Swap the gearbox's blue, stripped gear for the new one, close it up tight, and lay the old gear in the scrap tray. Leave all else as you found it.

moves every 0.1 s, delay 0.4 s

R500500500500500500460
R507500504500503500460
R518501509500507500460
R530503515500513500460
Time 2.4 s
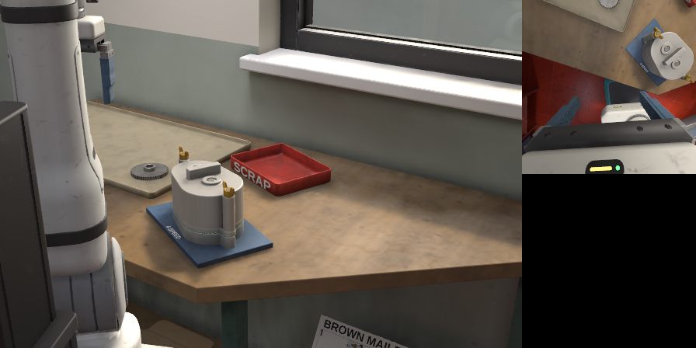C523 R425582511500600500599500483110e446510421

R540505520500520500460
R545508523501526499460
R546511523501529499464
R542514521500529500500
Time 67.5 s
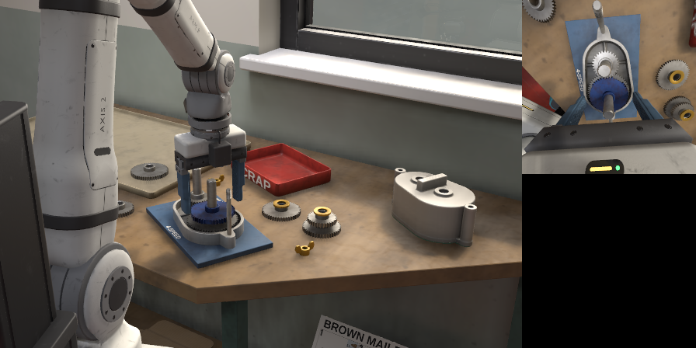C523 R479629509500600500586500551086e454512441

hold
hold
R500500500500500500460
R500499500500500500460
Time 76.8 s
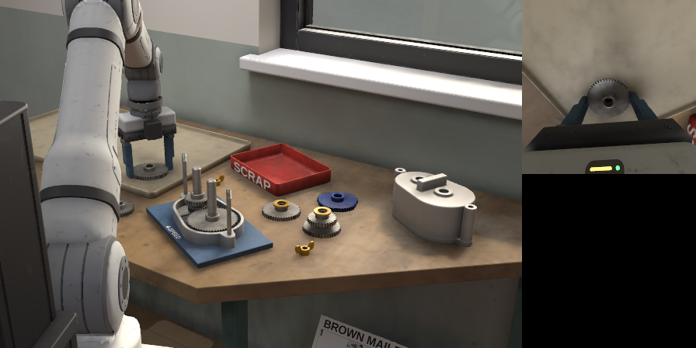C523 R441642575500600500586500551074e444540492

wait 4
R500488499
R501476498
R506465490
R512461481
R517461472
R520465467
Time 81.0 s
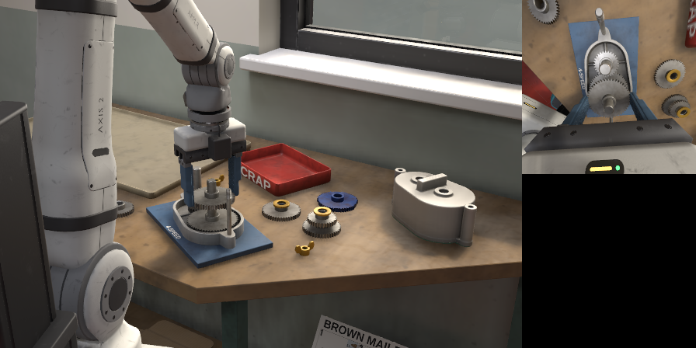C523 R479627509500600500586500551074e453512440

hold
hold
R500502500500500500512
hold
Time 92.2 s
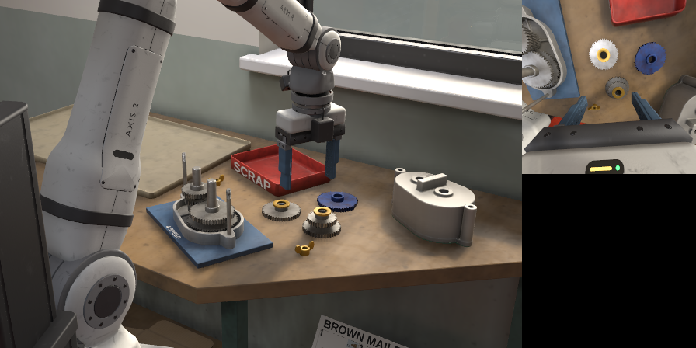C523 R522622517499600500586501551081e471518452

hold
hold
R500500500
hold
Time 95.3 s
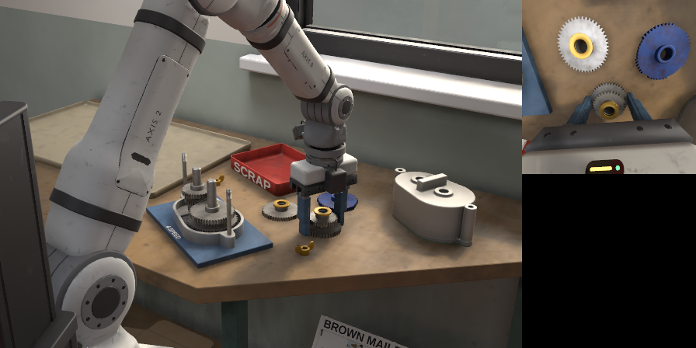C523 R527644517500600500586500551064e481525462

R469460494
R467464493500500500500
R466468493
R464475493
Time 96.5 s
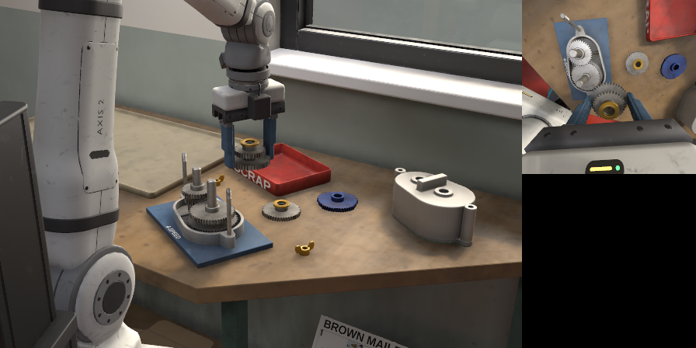C523 R493609512500600500586500551064e454511436

R491512498
R496513499
R499512500
R500509500
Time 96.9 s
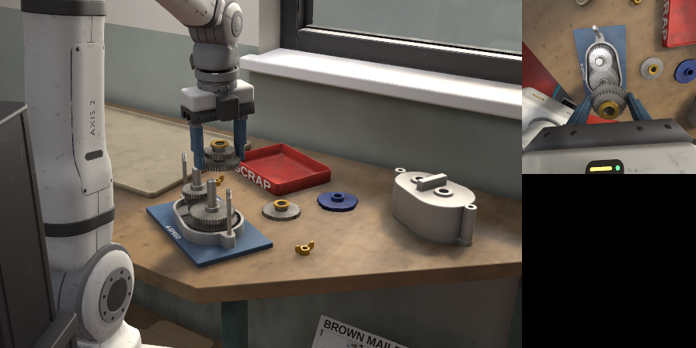C523 R482610510500600500586500551064e451510432

R500506500
R500503500
hold
hold
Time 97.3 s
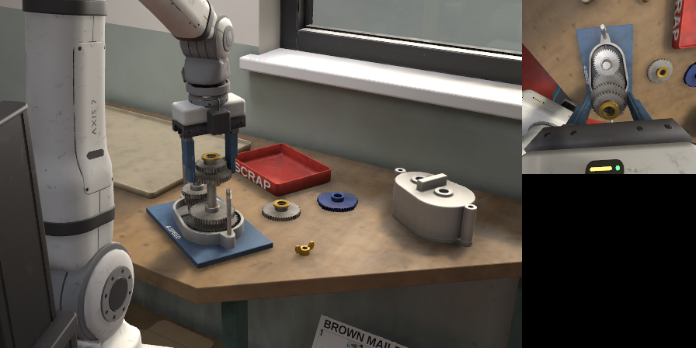C523 R479616510500600500586500551064e451511434

hold
hold
R500505499
R500513500
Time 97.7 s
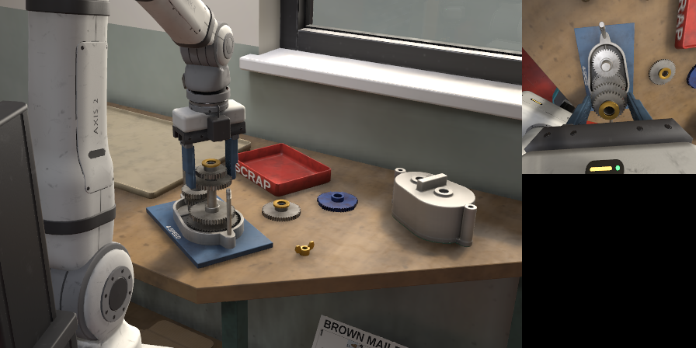C523 R479618510500600500586500551064e451511435

R500517500
R500516500
R500513499
R500511500
R500508500
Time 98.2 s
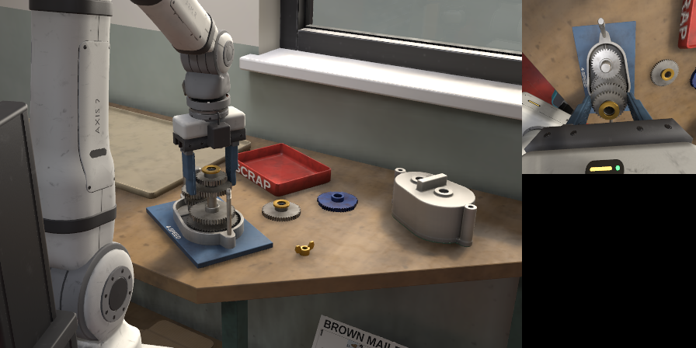C523 R479622510500600500586500551064e452511436

R500505500
hold
hold
R500502500500500500521
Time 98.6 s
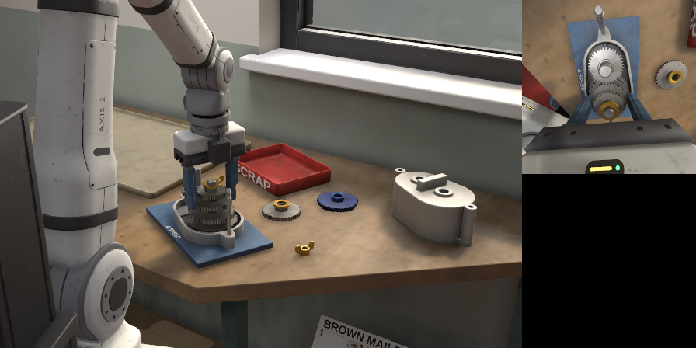C523 R479628510500600500586500551064e453512440

R500501500
R500500500
R500498499
R500496499
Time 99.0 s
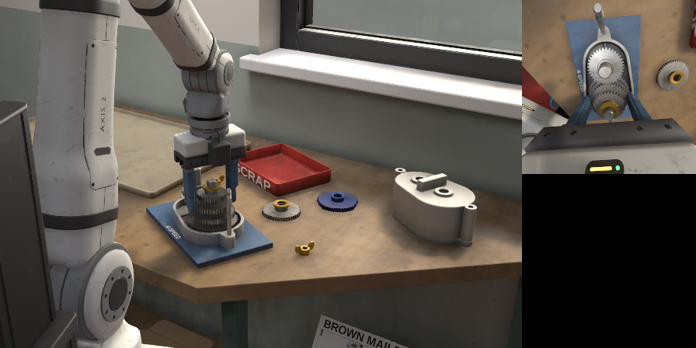C523 R479628510500600500586500551064e454512441

R500494500
R500484500
R501473500
R504462503
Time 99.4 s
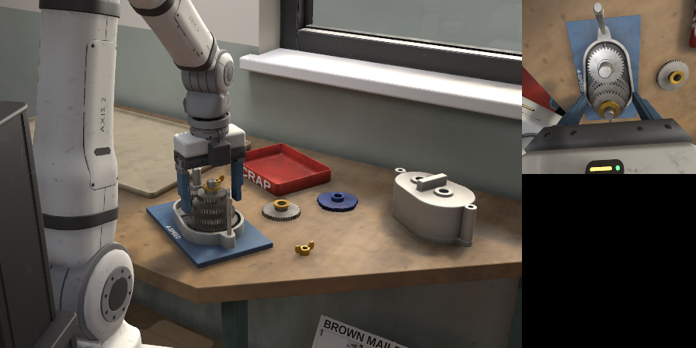C523 R479628510500600500586500551085e454512441

R510458508
R523472519
R536492529
R543505535
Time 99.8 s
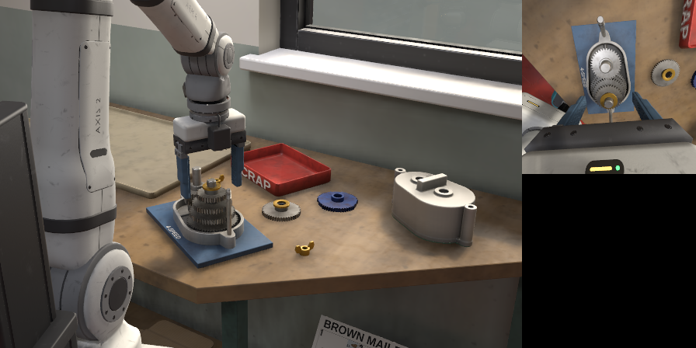C523 R480620510500600500586500551085e452511437

R542510534
R536520530
R530531524
R521536517
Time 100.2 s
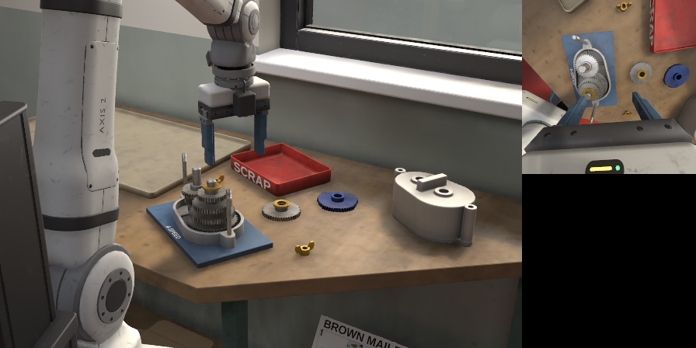C523 R492610519500600500586501551085e455512440

R512535510
R506531505
R504525503
R502518501
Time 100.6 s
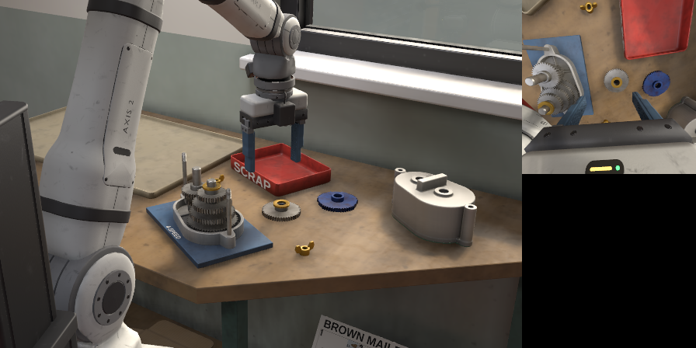C523 R507620530499600499586501551085e466518456

R501512501
R500505500
R500501500
hold
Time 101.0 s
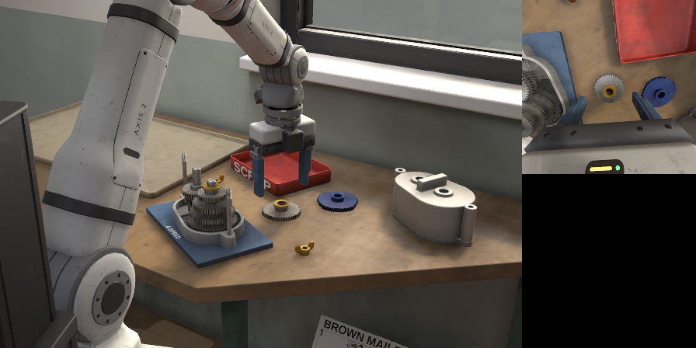C523 R510633532500600500586501551085e471523464

R500500500
R500501500500500500495
R500508500
R499515501
R499516501
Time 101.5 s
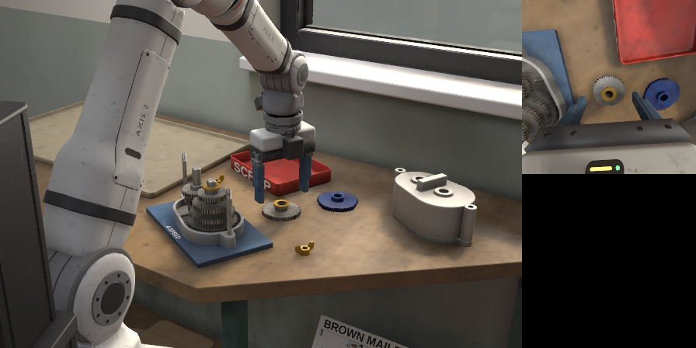C523 R510635532500600500586500551085e472524465

R500514500
R500510500
R500507500
R500504500
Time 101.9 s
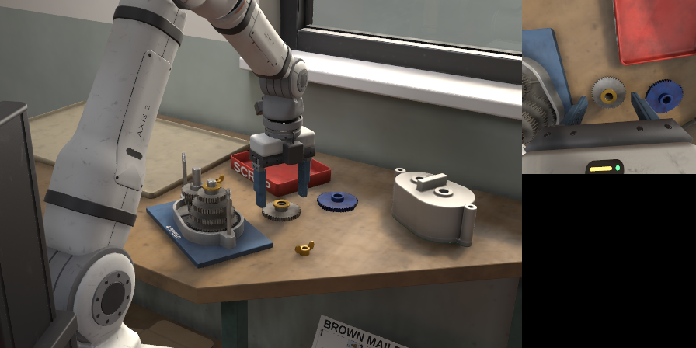C523 R510638532500600500586500551080e472525466

hold
hold
hold
R500499500500500500460
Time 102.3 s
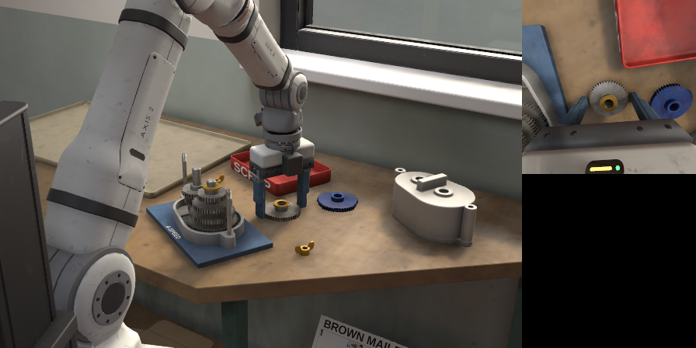C523 R510643532500600500586500551080e474526469

R500499500500500500460
R500500500500500500460
R500500500500500500460
R500500500500500500490
R500500500500500500490
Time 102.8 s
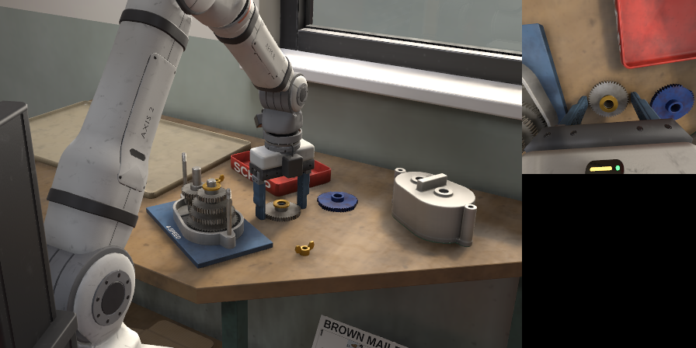C523 R510643532500600500586500551076e474527469

R500500500501500500490
hold
hold
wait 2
R500488500
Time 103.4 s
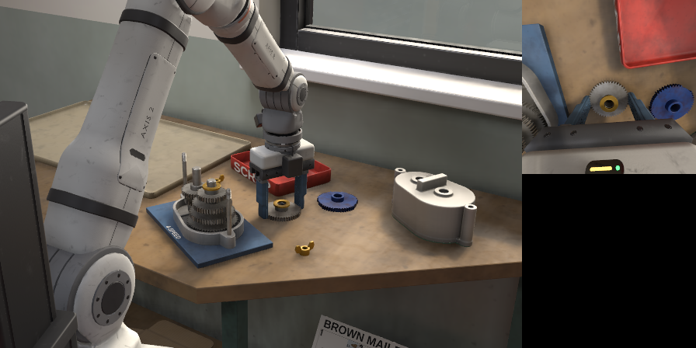C523 R510643532500600500586500551068e474527469

R499474500
R495461498
R490454496
R484451494
R479454493
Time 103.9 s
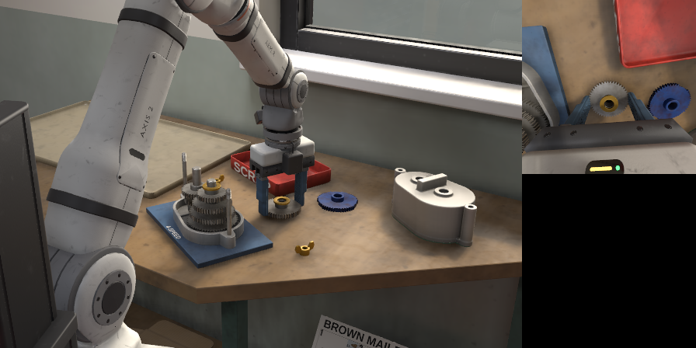C523 R510640533500600500586500551068e473526468

R473463492
R467472490
R464482488
R464490488
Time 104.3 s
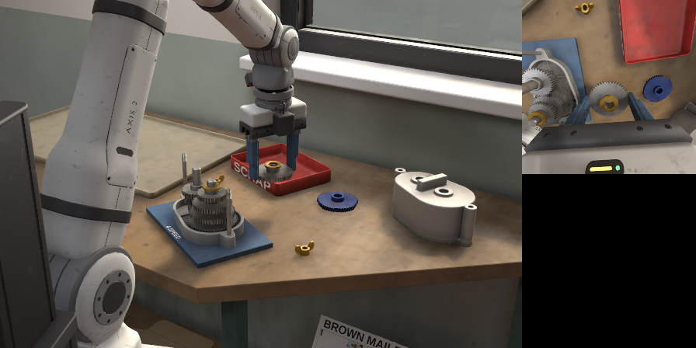C523 R504621531500600501586500551068e467520459

R467494489
R469496490
R472498491
R475502492
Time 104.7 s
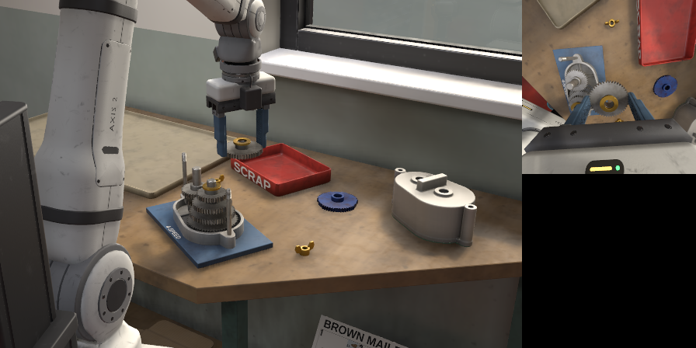C523 R490610527500600501586500551068e458514449

R481507494
R488511497
R494513498
R499513499
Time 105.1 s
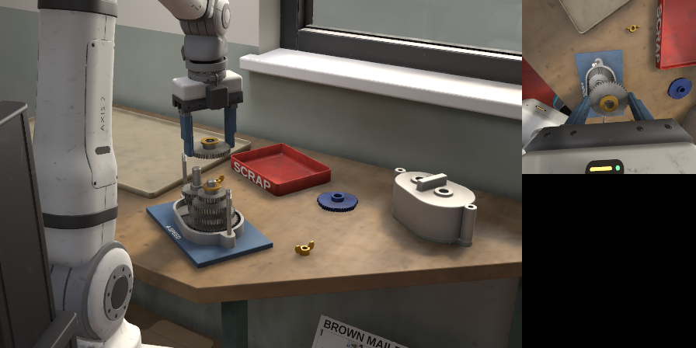C523 R476609524500600501586500551068e453512442

R500510500
R500507500
R500503500
hold
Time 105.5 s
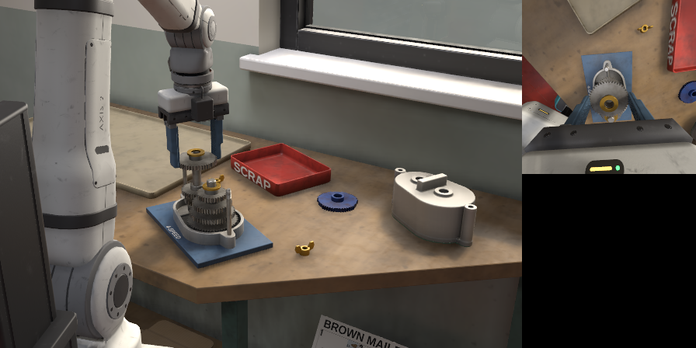C523 R472615522500600500586500551068e451512442

hold
R500506500
R500512500
R500513500
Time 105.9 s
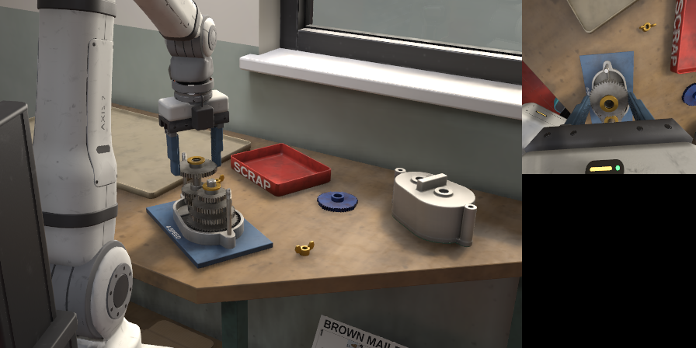C523 R472618522500600500586500551068e452512443

R500510499
R500508499
R500506500
hold
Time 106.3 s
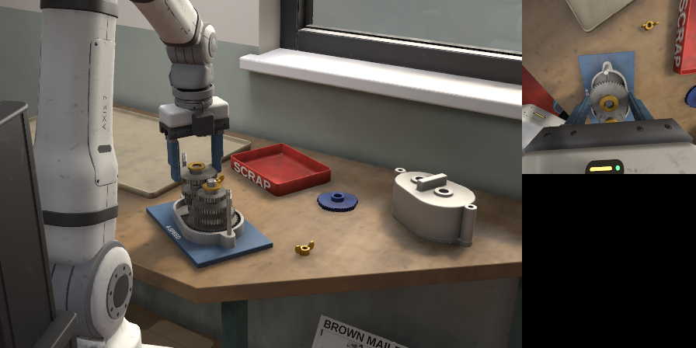C523 R472621523500600500586500551068e452513445

hold
R500502500500500500512
hold
R500501500
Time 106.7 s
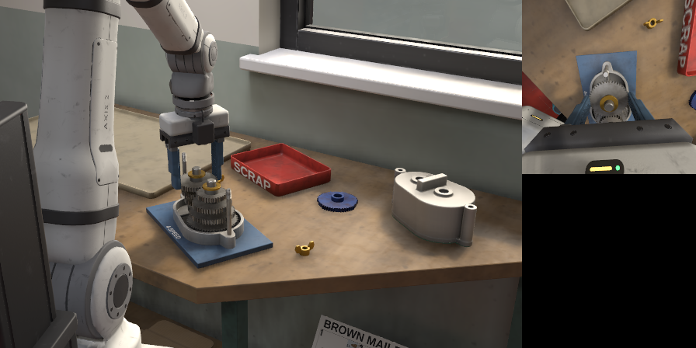C523 R472624522500600500586500551068e453513447

R500499500
R500496499
R500493499
R500484500
R502475500500501500500
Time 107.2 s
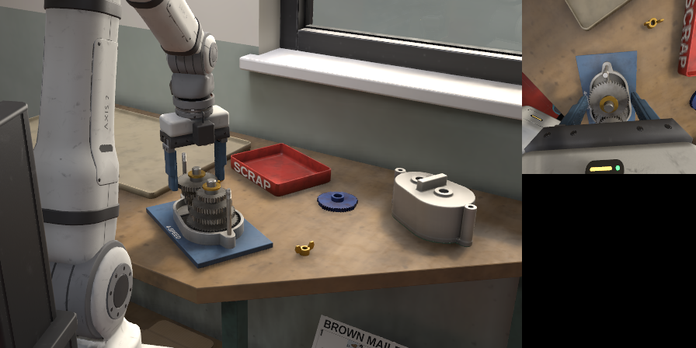C523 R472624522500600500586500551080e453513447

R513470501500505500500
R526471502500509500500
R541483502499514500500
R551495503499519500500
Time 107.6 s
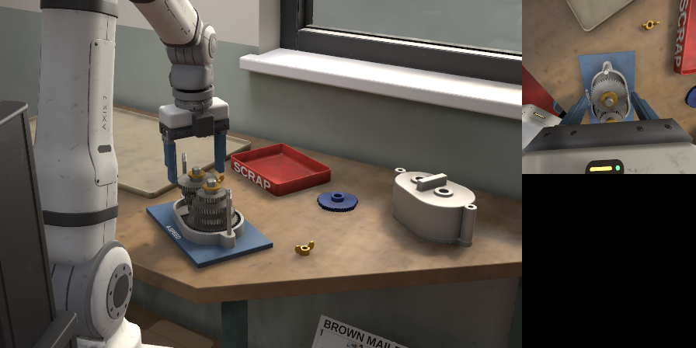C523 R472619522500600500586500551080e452513445

R555501504500522500500
R555501503500524499500
R555500503500526499500
R556501504500528499500
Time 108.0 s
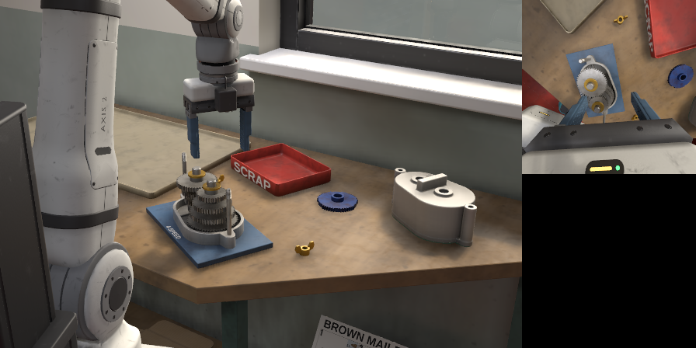C523 R485610522500600500593500536080e454512442

R555502504500529499500
R555501503500529500500
R555501503500528500500
R555501503500528499500
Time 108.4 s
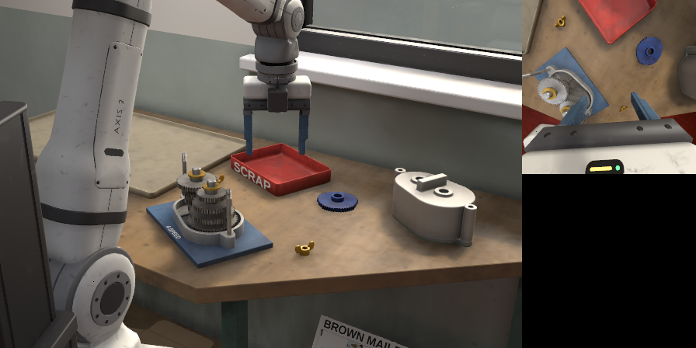C523 R510610523500600500600500499080e463515449

R555501504500528499500
R555501504500526499500
R554501503500523499500
R550501503500521499500
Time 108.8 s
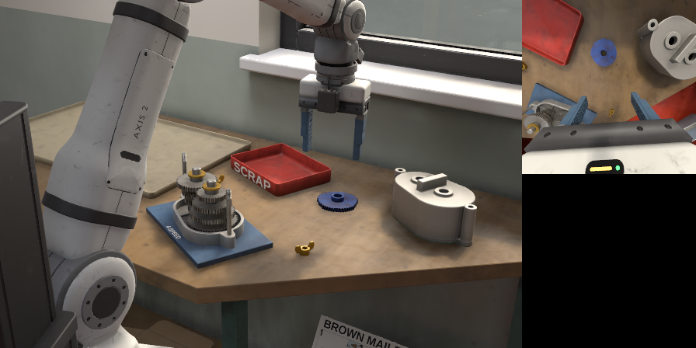C523 R534610523499600500590501457080e475521455

R545501503501517500500
R539502503501513500500
R531505502500509499500
R523508501500506499500
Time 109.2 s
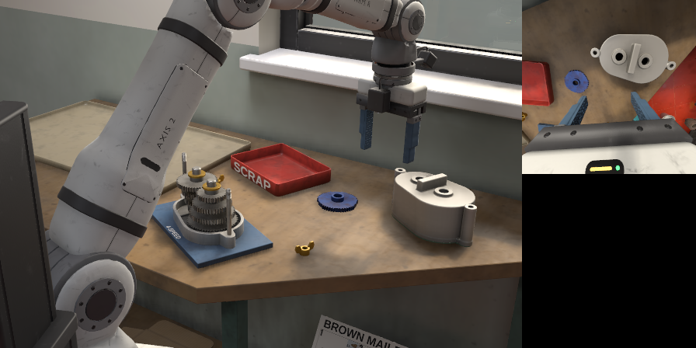C523 R558611524500600500567500426080e489529461

R514510501500504500500
R507509500
R502505500
R500502500
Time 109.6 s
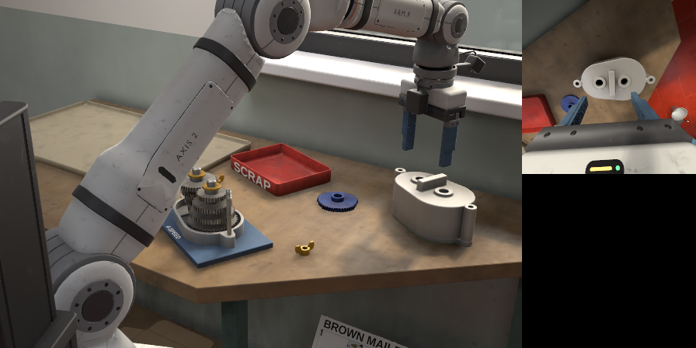C523 R573613524500600500553500415080e501539465

hold
hold
R500508500500500500460
R500516500500500500460
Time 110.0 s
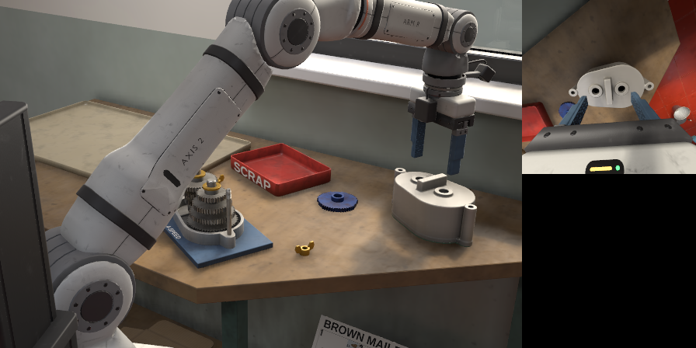C523 R576616524500600500551500414080e504543467

R501519501500500500460
R501515501500500499460
R500512500500500500460
R500508500500500500468
R500504500
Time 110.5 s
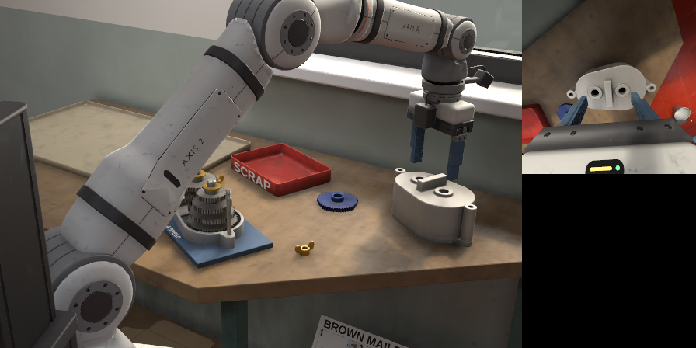C523 R576619524500600500551500414076e505543467

hold
hold
hold
hold
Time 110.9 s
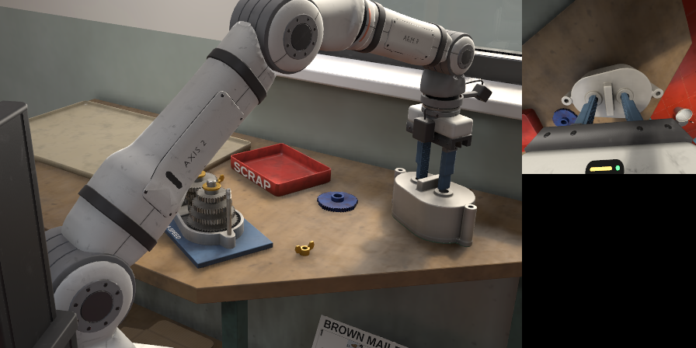C523 R576625524500600500551500414040e506545468

hold
R500500500500500500474
hold
hold
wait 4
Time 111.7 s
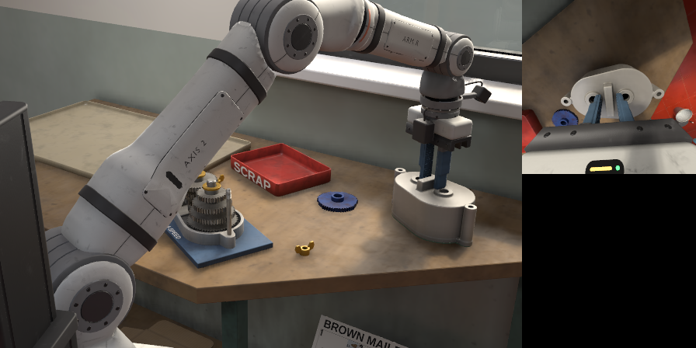C523 R576625525500600500551500414026e505545468

hold
R500487500
R497474499
R483465497
R467463495
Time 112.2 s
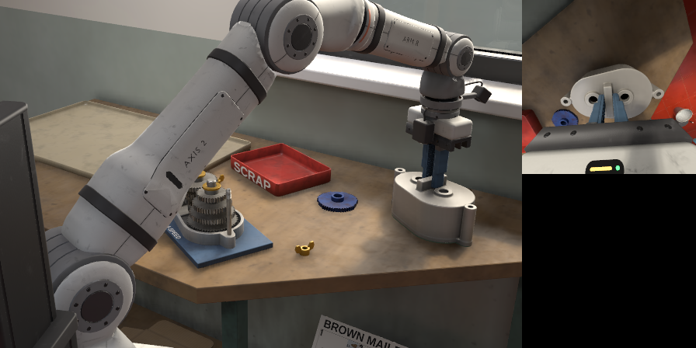C523 R576625525500600500551500414014e506545468

R456468494
R451474493
R449478493
R449478493
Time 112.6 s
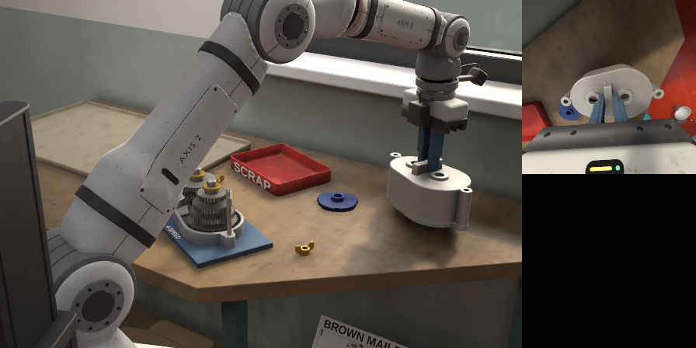C523 R571615524500600500551500414014e502541466

R449478492
R449478493
R449477493
R449478493
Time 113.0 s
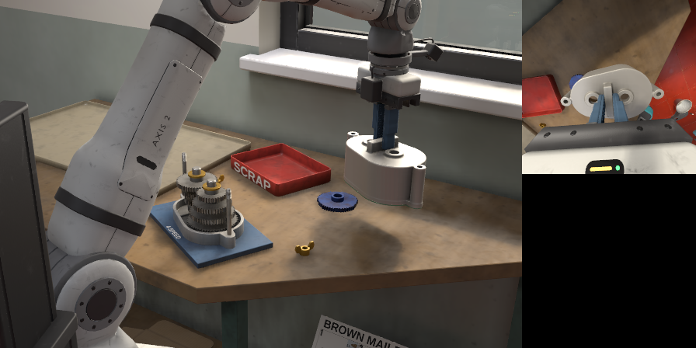C523 R550605522500600500551500414014e487527459

R448480493
R447483493
R448486493
R449489493
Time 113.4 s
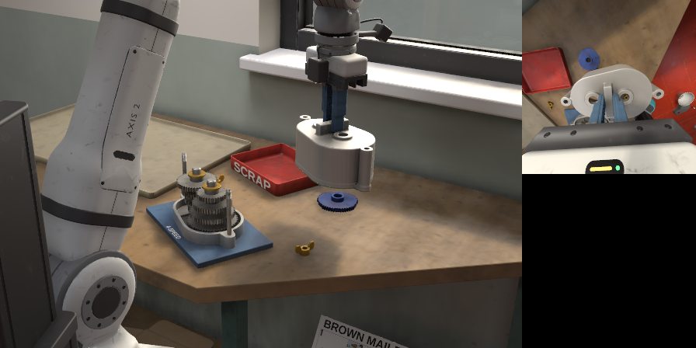C523 R528597520500600500551500414014e472518451

R452491493
R455492494
R460493495
R464495496
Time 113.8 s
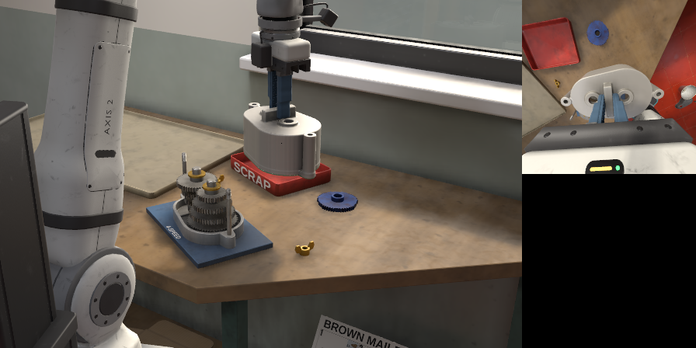C523 R505591518500600500551499414014e459513441

R469497496
R475500497
R483506498
R490511499500501500500
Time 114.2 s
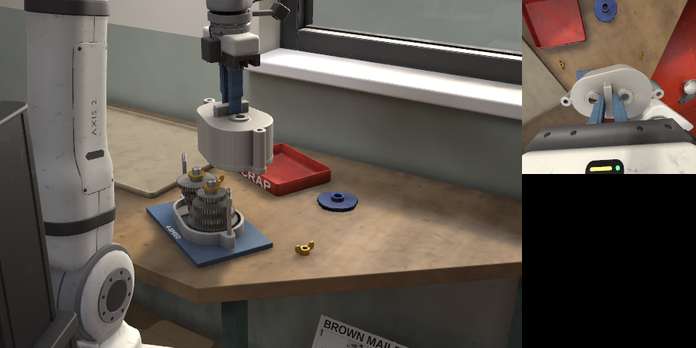C523 R486588517500600500551499414014e452511433

R496510499
R499506499
R500503499
hold
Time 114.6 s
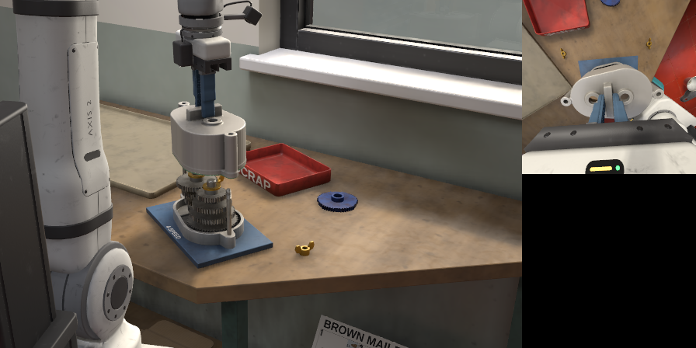C523 R477591516500600500551499414014e449510430

hold
R500497500
hold
R500498500
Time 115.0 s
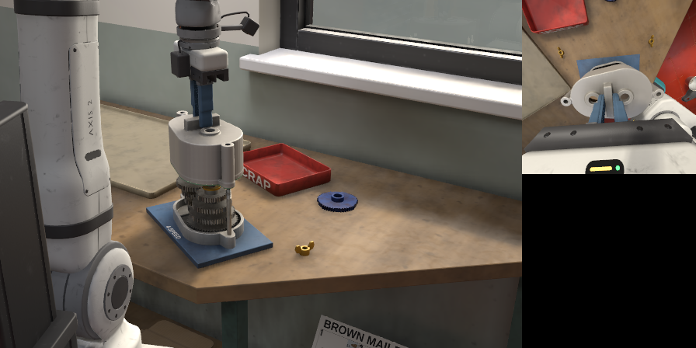C523 R476594516500600500550500413014e449510430

R500500500500499500500
R500501500
R500502500
R500502500
R500502500
hold
